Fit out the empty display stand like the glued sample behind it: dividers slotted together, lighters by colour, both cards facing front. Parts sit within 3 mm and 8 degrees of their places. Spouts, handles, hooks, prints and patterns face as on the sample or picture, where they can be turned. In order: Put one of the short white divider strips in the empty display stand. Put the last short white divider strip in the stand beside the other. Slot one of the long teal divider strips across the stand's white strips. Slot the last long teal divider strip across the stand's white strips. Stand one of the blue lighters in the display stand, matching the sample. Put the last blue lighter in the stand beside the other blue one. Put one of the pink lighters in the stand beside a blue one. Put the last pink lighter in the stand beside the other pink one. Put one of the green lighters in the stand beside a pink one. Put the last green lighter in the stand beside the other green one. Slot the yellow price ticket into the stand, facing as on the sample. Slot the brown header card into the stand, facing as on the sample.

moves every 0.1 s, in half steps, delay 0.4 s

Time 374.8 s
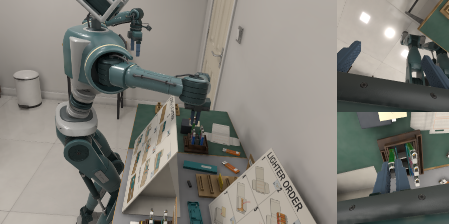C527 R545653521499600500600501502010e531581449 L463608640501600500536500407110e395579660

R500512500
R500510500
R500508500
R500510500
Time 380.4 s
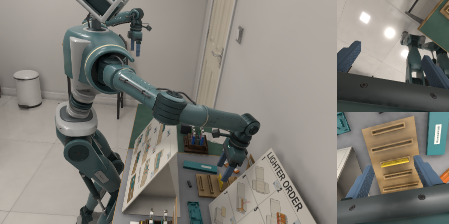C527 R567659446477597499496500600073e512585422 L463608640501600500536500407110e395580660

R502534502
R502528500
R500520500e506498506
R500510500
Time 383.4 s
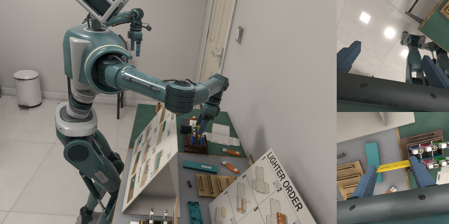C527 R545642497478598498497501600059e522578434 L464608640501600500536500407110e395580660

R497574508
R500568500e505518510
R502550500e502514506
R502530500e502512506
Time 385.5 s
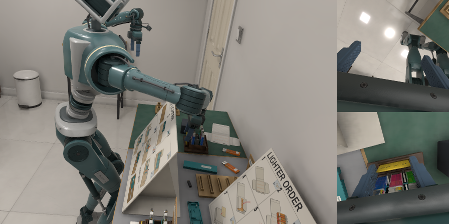C527 R538667513477597499498501600059e530588446 L463608640501600500536500407110e395580660

hold
R500500500500498498511
hold
R500500500500500500500
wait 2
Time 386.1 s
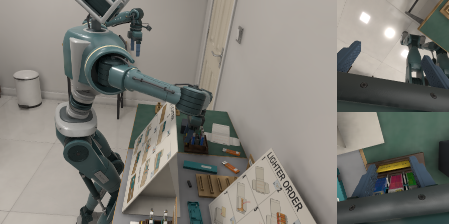C527 R538667513477597499498501600059e530588446 L463608640501600500536500407110e395580660

hold
R500486500
R500470500
R500448500
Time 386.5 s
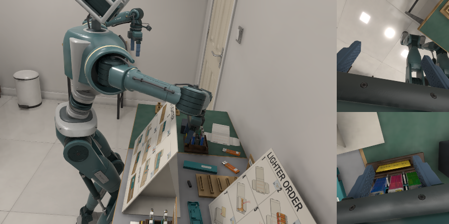C527 R538667513478597499498501600070e530588446 L463608640501600500536500407110e395580660

R504434496500500498500
R520428478501500492500
R539432457501500490540
R553444438501500488500e472474456
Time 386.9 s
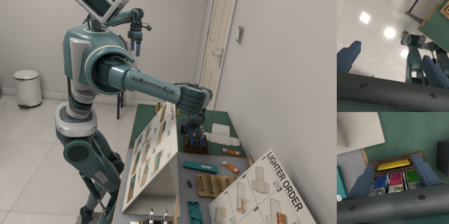C527 R538663513478597498498501600070e529586445 L463608640501600500536500407110e395580660

R562460427499500486500e468480452
R568472418499498486500e468492456
R570480418499498486500e469496460
R572482418501500484500
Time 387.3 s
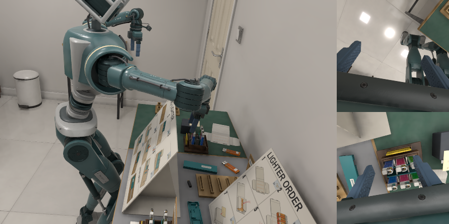C527 R544648507484599499498500600080e524580437 L463608640501600500536500407110e395580660

R570484418501500484500
R570484418499500486500
R570484416499500486500
R570484416499500484500
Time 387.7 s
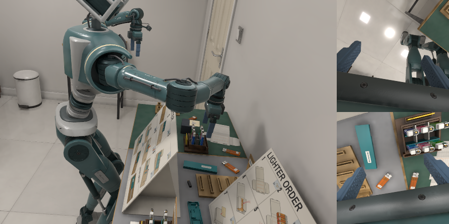C527 R559642489495600499497500600110e517578428 L463609640501600500536500407110e395580660

R570484418499498484500
R570484418501498486500
R566488422501500486500
R557496433499500486500e502496502
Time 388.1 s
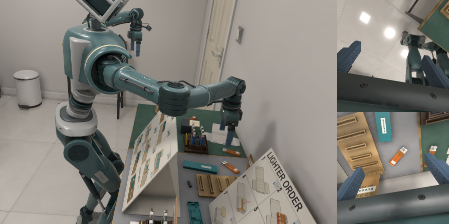C527 R577638469507600500496500600110e513579423 L464608640501600500536500407110e395580660

R546506448499500488500e504496504
R530514470499500492500
R513518487
R504512496500500498500
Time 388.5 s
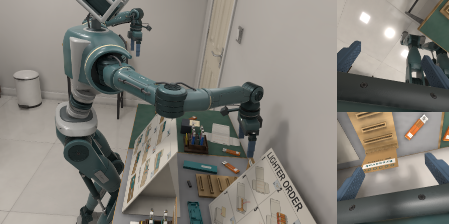C527 R590635454516599501496500600110e512579423 L464608640501600500536500407110e395580660

hold
hold
hold
R498508500500500498500
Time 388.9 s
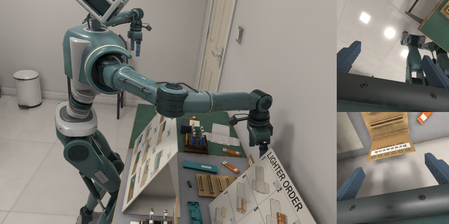C527 R596638448521598501495500600110e513579423 L464608640501600500536500407110e395580660

R498518498500500496500
R498528498500500496500
R500536498
R500538498
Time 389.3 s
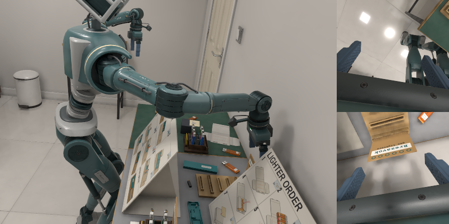C527 R596639448522598500496500600110e513580423 L464608640501600500536500407110e395580660

R500536500
R500528500
R500518500
hold
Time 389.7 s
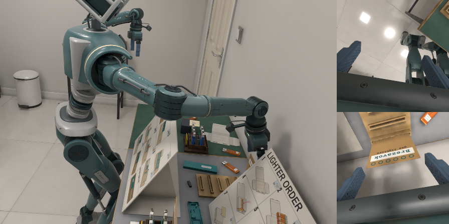C527 R595645447523597500496501600110e512582422 L463608640501600500536500407110e395580660

hold
R500500500500500498484
hold
hold
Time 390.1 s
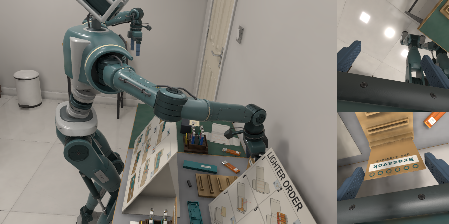C527 R595651447523597501496500600110e512583422 L464608640501600500536500407110e395580660

hold
hold
hold
R500488500
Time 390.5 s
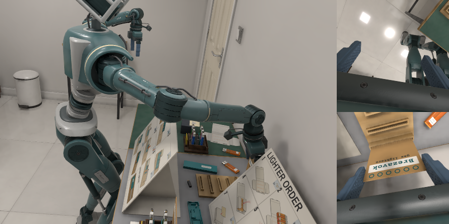C527 R595651447524597501496501600100e512583422 L463608640501600500536500407110e395580660

R500472500
R496452504
R493440515500502502500
R481444540
R469456569
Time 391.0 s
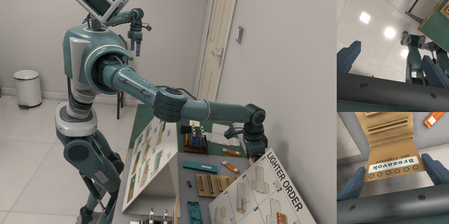C527 R595648447524597500496501600100e512582422 L464608640501600500536500407110e395580660

R461472585
R455486592500500502500e509488509
R454494596
R454496596500500502500
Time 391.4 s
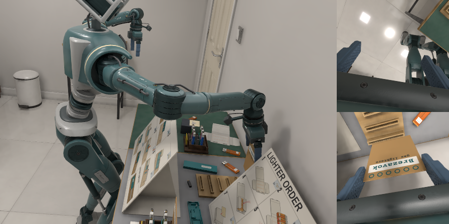C527 R590635458524597500497501600100e511580421 L463608640501600500536500407110e395580660

R454498598
R454500598500502502500
R454500598
R454500596500500502500e533488541
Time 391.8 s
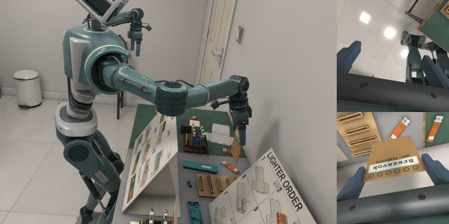C527 R581634476523597500497501600100e514578424 L463608640501600500536500407110e395580660

R455506594e536488549
R457516590502500502500e534492551
R467530569502502502500e528504544
R478540546
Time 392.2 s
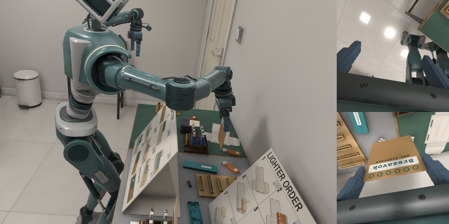C527 R569634500522598499498502600100e521576432 L464608640501600500536500407110e395580660

R490536523500500502500
R496526506
R500514500
hold
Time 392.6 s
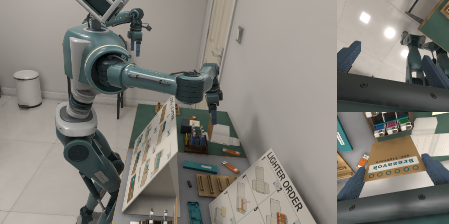C527 R562641514521598499498501600100e528576442 L463608640501600500536500407110e395580660

hold
hold
hold
R502500498
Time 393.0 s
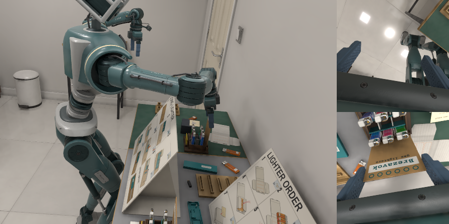C527 R562643514521598499498501600100e528578443 L464608640501600500536500407110e395580660

R502504498500500498500
R502508498
R502510498
R502512498
R500512498
R500512500
R500512500
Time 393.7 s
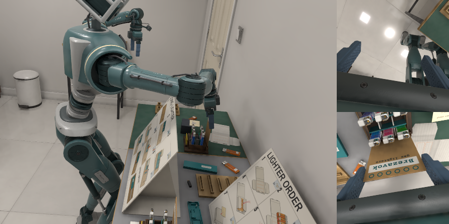C527 R563645514521598499498501600100e528578443 L463608640501600500536500407110e395580660

R500510500
R500510500
R500510500
R500510500
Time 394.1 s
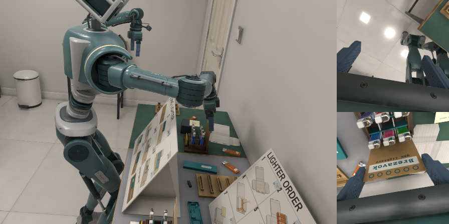C527 R562648514521598499498501600100e528579443 L463608640501600500536500407110e395580660

R500508500
hold
hold
hold
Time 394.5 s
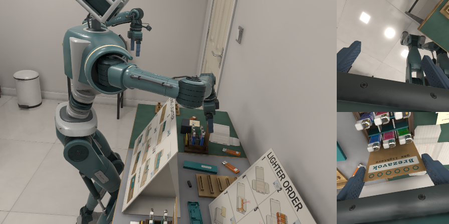C527 R562649514521598499498501600100e528580443 L463608640501600500536500407110e395580660

R500500500500498500511
hold
hold
hold
hold
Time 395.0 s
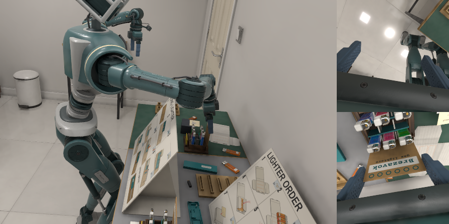C527 R562650514521598500498501600103e528581443 L463608640501600500536500407110e395580660

hold
R500486500
R500472500
R500454500
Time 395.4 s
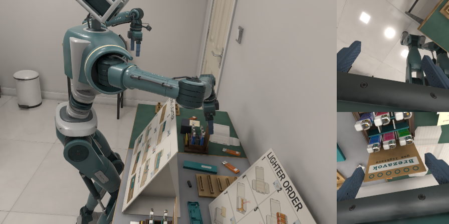C527 R562650513521598500497501600110e528581443 L463608640501600500536500407110e395580660

R498444494500500502500
R486446475500500506500
R472456450501500510500
R460470425501500514500
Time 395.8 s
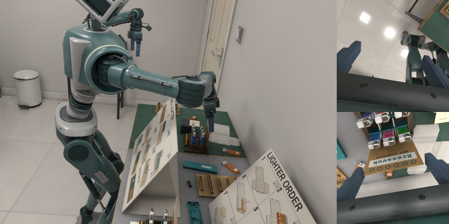C527 R562644513521598500497501600110e528578443 L464608640501600500536500407110e395580660

R453480409501500516500
R450486406499500516500
R453488409499500514500
R460490423499500512500
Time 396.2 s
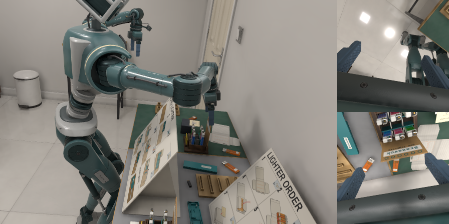C527 R557634503515599500497500600110e521576433 L464608640501600500536500407110e395580660

R467492438499500510500
R479494458499500508500
R488496475
R495498488500500502500
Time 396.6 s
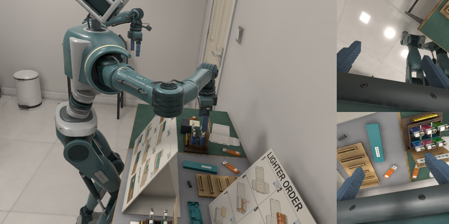C527 R547631484504600500497500600110e507579418 L463608640501600500536500407110e395580660

R498500496
hold
hold
hold
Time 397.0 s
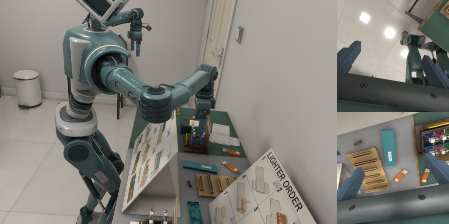C527 R544630477501600500497500600110e502580414 L463608640501600500536500407110e395580660

hold
hold
hold
hold
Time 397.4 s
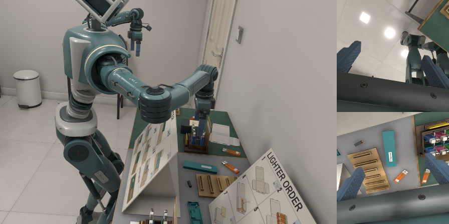C527 R544630477500600500497500600110e502580414 L463608640501600500536500407110e395580660

hold
hold
hold
hold
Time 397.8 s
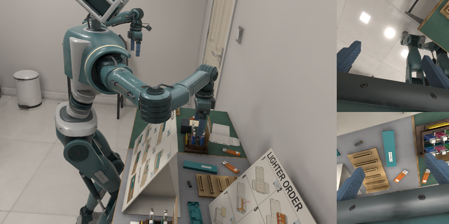C527 R544630477500600500497500600110e502580414 L463608640501600500536500407110e395580660

done
